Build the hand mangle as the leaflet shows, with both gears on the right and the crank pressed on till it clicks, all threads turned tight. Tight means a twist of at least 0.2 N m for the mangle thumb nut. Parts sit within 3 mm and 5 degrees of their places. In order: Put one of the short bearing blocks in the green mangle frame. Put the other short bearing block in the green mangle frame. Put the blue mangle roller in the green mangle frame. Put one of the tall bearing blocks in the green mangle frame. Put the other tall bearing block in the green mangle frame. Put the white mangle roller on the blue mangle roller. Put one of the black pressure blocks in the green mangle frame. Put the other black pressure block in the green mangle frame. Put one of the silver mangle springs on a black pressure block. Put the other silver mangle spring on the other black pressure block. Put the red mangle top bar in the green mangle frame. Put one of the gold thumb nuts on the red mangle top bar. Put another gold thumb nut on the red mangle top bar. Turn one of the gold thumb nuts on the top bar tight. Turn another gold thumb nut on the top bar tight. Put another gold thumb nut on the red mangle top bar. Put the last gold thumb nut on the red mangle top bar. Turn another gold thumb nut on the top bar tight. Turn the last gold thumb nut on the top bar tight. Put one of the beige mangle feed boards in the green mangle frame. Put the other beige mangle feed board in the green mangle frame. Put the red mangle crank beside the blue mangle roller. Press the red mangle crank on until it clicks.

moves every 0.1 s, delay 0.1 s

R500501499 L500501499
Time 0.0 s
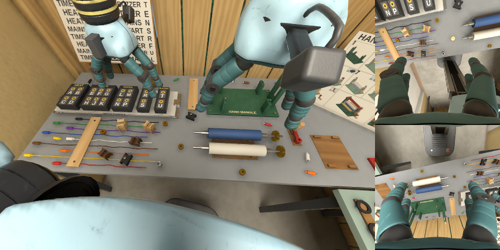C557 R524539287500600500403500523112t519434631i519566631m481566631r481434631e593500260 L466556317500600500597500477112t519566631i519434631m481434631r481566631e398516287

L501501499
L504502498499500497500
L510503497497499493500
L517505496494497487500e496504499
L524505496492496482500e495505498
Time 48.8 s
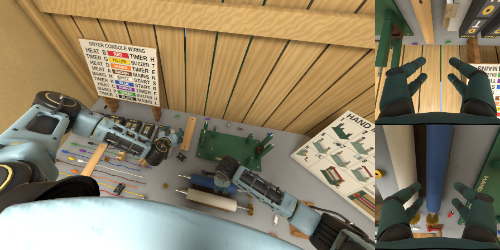C557 R538680287502600499519500598060t518462631i519538631m481538631r481462631e592608237 L483652340518561577403500523042t518529631i519471631m481471631r481529631e413572306

R498501499
R500501499500500500500
hold
R500501499
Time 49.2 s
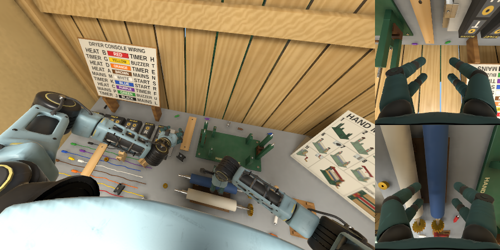C557 R537680287500600500523500597060t518462631i519538631m481538631r481462631e592608237 L483652340518561577403500522042t518529631i519471631m481471631r481529631e413572306

hold
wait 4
R500511499
R499521498
R499529498501499500500
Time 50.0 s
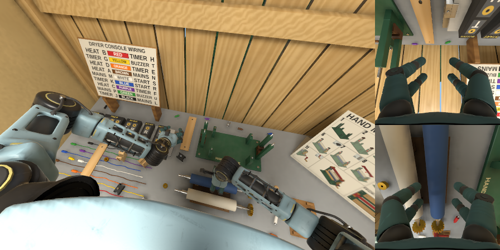C557 R536683287500600500523500597060t518462631i519538631m481538631r481462631e591609237 L483652340518561577403500522042t518529631i519471631m481471631r481529631e413572306

R500530498
R500527499
R500521499
R500513499
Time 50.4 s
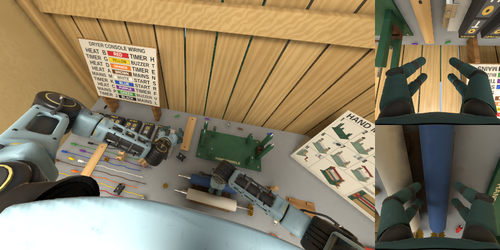C557 R536692287500600500522500598060t518462631i519538631m481538631r481462631e587610237 L483652340518562577403500522042t518529631i519471631m481471631r481529631e413572306

hold
hold
Rt500505500i500495500m500495500r500505500
hold
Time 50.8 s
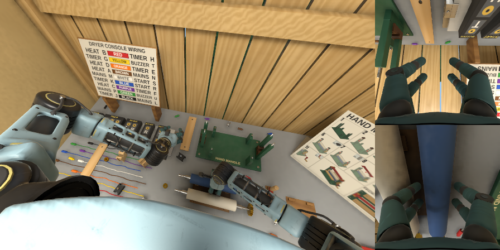C557 R536694287500600501522499598059t518463631i519538631m481537631r481462631e587610237 L483652340518561577403500522042t518529631i519471631m481471631r481529631e413572306

Rt500505500i500495500m500495500r500505500
Rt500505500i500495500m500495500r500505500
Rt500505500i500495500m500495500r500505500
Rt500505500i500495500m500495500r500505500
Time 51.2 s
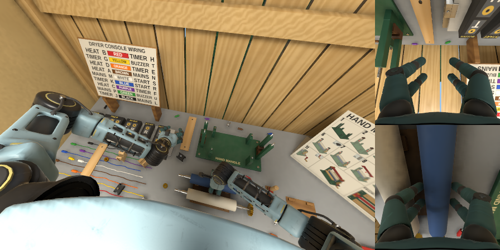C557 R536694287500600501522499598047t518469631i519532631m481532631r481468631e587610237 L483652340518561577403500522042t518529631i519471631m481471631r481529631e413572306

Rt500501500i500499500m500500501r500501500
Rt500510498i500484497m500485497r500515497
Rt500520494i500469490m500469490r500530490
Rt500528490i500459482m500459482r500540483
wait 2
R500490499t500526491 L486511496500503501500t500503500i500497500m500497500r500503500e485504489
R500480499 L473521493499506501500e475505482
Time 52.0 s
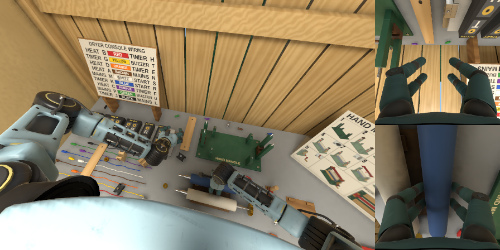C557 R536694286500600501522499598042t518471630i519530631m481530631r481471631e587610236 L482653339518562577403500523043t518530631i519470631m481470631r481530631e412573305

R500470500e512494502 L467533491499508501500e474508479
R499467499 L473537492499508500500i500499500e482512481
R500472499 L484529494499506500500e490511486
L493516497
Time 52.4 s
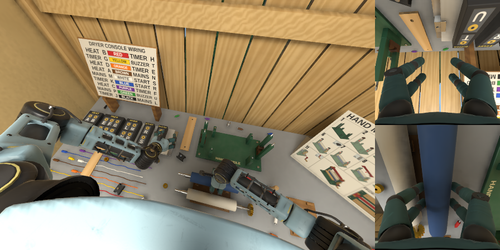C557 R537683286500600501522499598042t518471630i519530631m481530631r481471631e591608237 L473664337525563574405500532048t518532631i519468631m481468631r481532631e406576298

R500493500
hold
hold
B500500501
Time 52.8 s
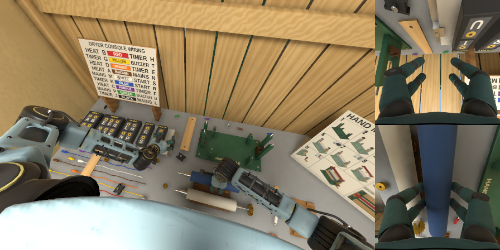C557 R536682286500600501522499598042t518471630i519530631m481530631r481471631e591608237 L473665337525563573405500533048t518532631i519468631m481468631r481532631e405577297

B500502508
B501505522
B502508539
B503511553
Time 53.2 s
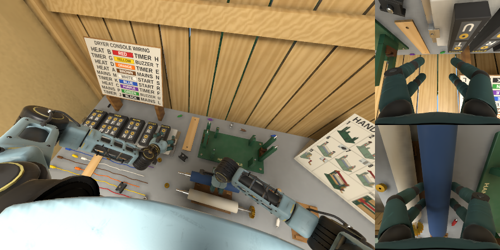C557 R536682287500600501522499598042t518471630i519530631m481530631r481471631e591608237 L472665337525563573405500533048t518532631i519468631m481468631r481532631e404577298

R498500499 B503513564
B504515570
B504515573
B503515571
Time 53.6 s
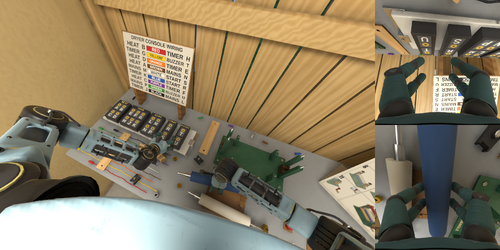C557 R536683286500600501522499598042t518471630i519530631m481530631r481471631e591608236 L473665337525563573405500533048t518532631i519468631m481468631r481532631e405577297

R500498499 B503513565
B503512555
B502509543
B501506527
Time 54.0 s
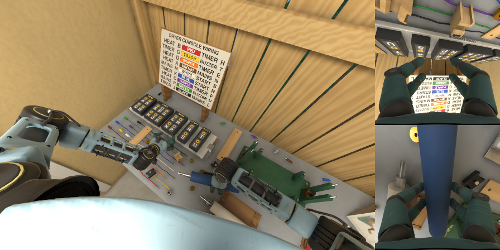C557 R537682286500600501522499598042t518471630i519530631m481530631r481471631e592608236 L473665337526563573405500533048t518532631i519468631m481468631r481532631e405577297

B500502511
hold
hold
hold
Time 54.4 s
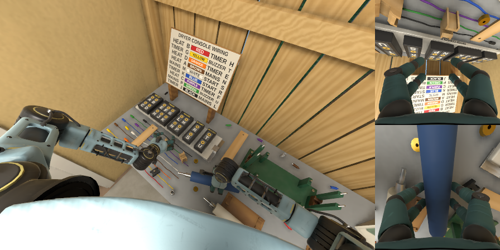C557 R536682286500600501522499598042t518471630i519530631m481530631r481471631e591608237 L472665337525563573405500533048t518532631i519468631m481468631r481532631e404577298

L499501499
hold
hold
R500498499
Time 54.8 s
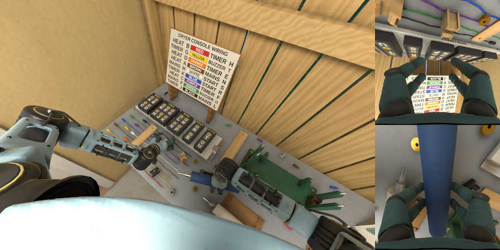C557 R537682286500600501522499598042t518471630i519530631m481530631r481471631e591608236 L473665337525563573405500533048t518532631i519468631m481468631r481532631e405577297

hold
hold
R515488493500503500500 L486510495500503500500
R533478487500506500500 L473521492499506500500
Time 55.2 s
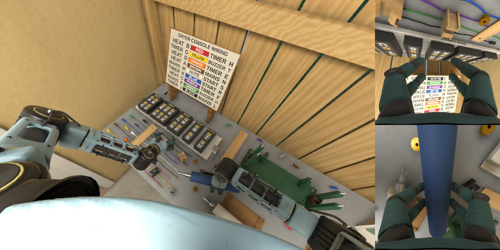C557 R537682286500600501523499597042t518471630i519530631m481530631r481471631e592608236 L472666337526563573406500533048t518532631i519468631m481468631r481532631e404577297

R551467481500510500500 L468534490499508501500
R559462478500512500500 L474538490499508501500
R563458476500513500500 L485529494499506501500
R565458476500513500500 L493515497
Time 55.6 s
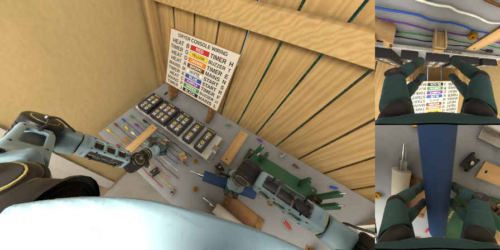C557 R556670280499600501535499594042t518471630i519530631m481530631r481471631e608598226 L463677334532564570409500542048t518532631i519468631m481468631r481532631e402579294

R565458476499513499500
R565459476499513499500
R564459477499513499500
R565459479500512499500
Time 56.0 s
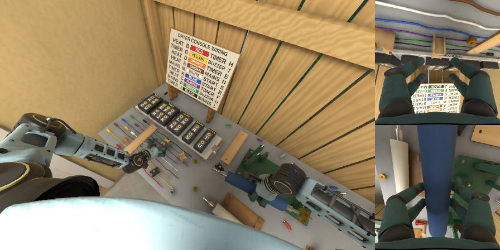C557 R579656272499600501549500587042t518471630i519530631m481530631r481471631e623574215 L462678334532564569409500543048t518532631i519468631m481468631r481532631e402580293

R566460487500511499500 L500501499
R568464499499511500500
R566473519499508500500
R562482536500506499500
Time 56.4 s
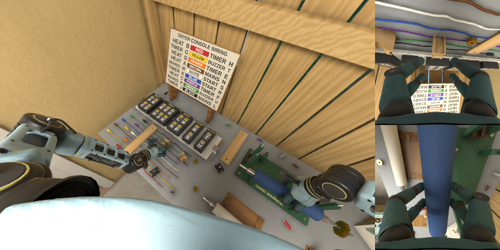C557 R602644271499600500560501580042t518471630i519530631m481530631r481471631e628547213 L462678334532564569409500542048t518532631i519468631m481468631r481532631e402580294

R553490545
R543496544
R531506536e496546514
R520515526e495539515
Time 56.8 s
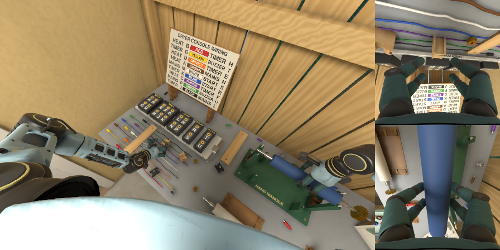C557 R618642286499600500562500579042t518471630i519530631m481530631r481471631e627559215 L462678334532565569409500542048t518532631i519468631m481468631r481532631e402580293

R510527514e494533513
R503535506e493529510
R500542501e492527508
R499544499e491527508
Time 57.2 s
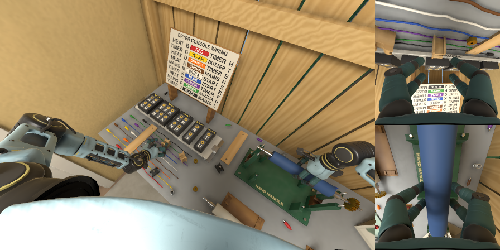C557 R621654290500600500562500579042t518471630i519530631m481530631r481471631e625570219 L462678334532565569409500542048t518532631i519468631m481468631r481532631e402580293

R498545499e490527508
R498545499e489527509
R498544498e488526509
R498540499e488523509
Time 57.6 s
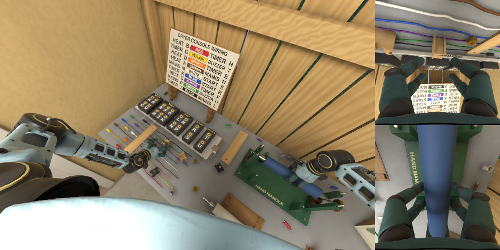C557 R621670290500600500562500579042t518471630i519530631m481530631r481471631e621580222 L462678334532565569409500542048t518532631i519468631m481468631r481532631e402580293

R498527498e492515508
hold
hold
hold
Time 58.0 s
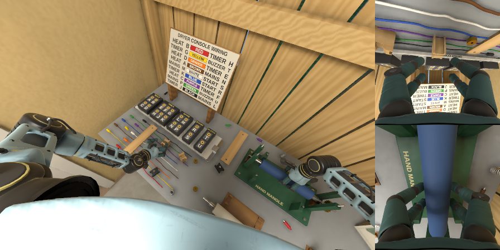C557 R621677290500600500562500579042t518471630i519530631m481530631r481471631e619584224 L462679334532565569409500542048t518532631i519468631m481468631r481532631e402580293

R499498499500500500500
R499498499
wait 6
R499502498499499498500
R499506497498499497500
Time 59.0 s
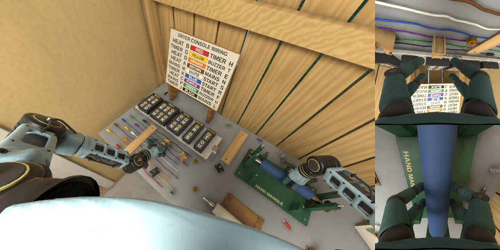C557 R621677290500600500562500579042t518471630i519530631m481530631r481471631e619584224 L462679334532565569409500542048t518532631i519468631m481468631r481532631e402580293

R498508498
R497506500
R496504502
R496503502501500500500
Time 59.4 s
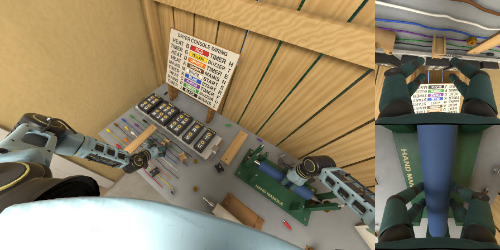C557 R620680290502600498561500579042t518471630i519530631m481530631r481471631e617586225 L462679334532565569409500542048t518532631i519468631m481468631r481532631e402580293

R497503501502500501500
R498504499502500502500
R500504498502500502500
R501503497t500525492m500460481
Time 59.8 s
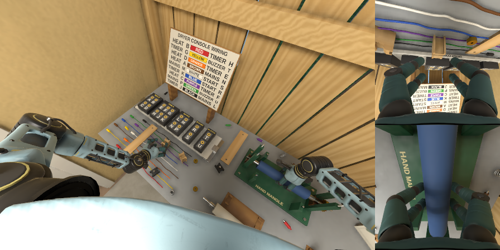C557 R620682290501600500561500579042t518471630i519530631m481530631r481471631e617587225 L462679334532565569409500542048t518532631i519468631m481468631r481532631e402580293

R501501497
hold
hold
R500499499
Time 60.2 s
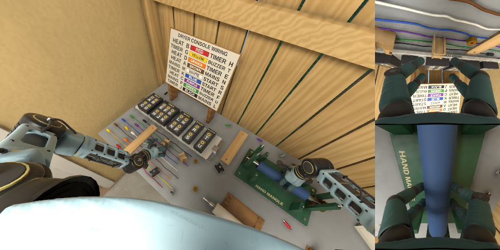C557 R620683290500600500561500579042t518471631i519530631m481530631r481471631e617587225 L462679334532565569409500542048t518532631i519468631m481468631r481532631e402580293

hold
L499502500500501500500
L500507507501507499500
L502513515501513499500e503505499
L504518519500514499500
L506520519500510500500
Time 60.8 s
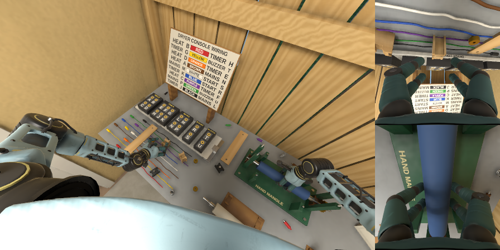C557 R620683290500600500561500579042t518471631i519530631m481530631r481471631e617587225 L463681337539564566414500551048t518532631i519468631m481468631r481532631e403581293

L507517516500505500500
L507514512500502500500
hold
L502504502
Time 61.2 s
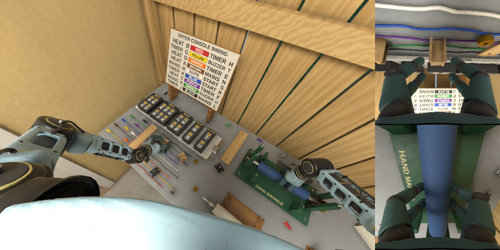C557 R620683290500600500561500579042t518471631i519530631m481530631r481471631e617587225 L466687343544564563418501557048t518532631i519468631m481468631r481532631e408585295

hold
Lt500495500i500505500m500505500r500495500
hold
Li500505500m500505500
